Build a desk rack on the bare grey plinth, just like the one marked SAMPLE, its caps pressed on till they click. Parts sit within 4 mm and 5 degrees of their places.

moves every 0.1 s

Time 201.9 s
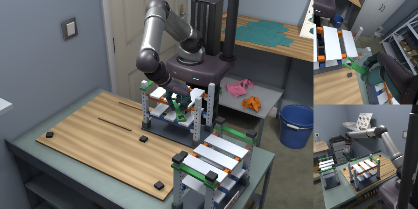C534 R515681516498600499598502518013t515532624i524561625m506560625r490542556l478542551e499615595

R530463523501526500500
R532469526501526499500
R533475528500526499500
R534482530500526499500
R535490530499526499500
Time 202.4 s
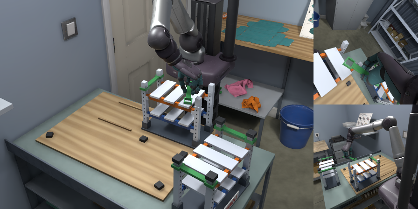C534 R527670525498600500599502484013t515532624i524561625m506560625r490542556l478542551e507599612

R535498530499526499500
R534505529499525499500
R531510526500523499500t500512497i499493498r500501499
R526513522500520499500
R520512517500516499500
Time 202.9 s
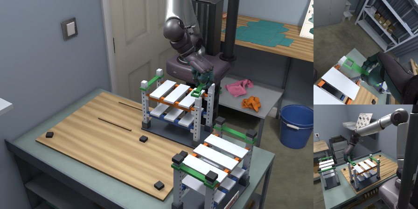C534 R539671536499600500588501453013t515532624i524560625m506560625r490543556l478542551e520589628

R513509513499511499500
R508505508
R504502505
R502500503500501500500
R501499502500501500500
